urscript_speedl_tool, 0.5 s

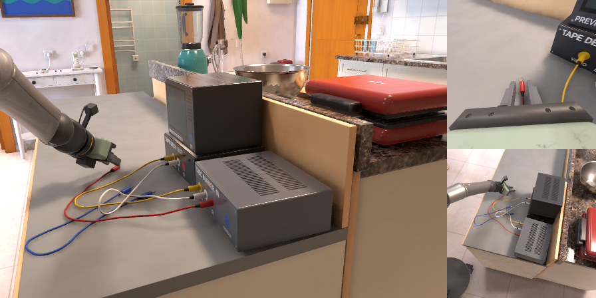R -311 336 942, 26 61 75, 94 0 -34, 24. Base. Camera 370, -1 31 95, 100 2 0

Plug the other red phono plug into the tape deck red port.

speedl(in_tool([-0.022, 0.002, 0.024, 0.00, 0.00, 0.00]), a=5)
rq_move(200)
set_base([0.000, 0.000, 0.000])
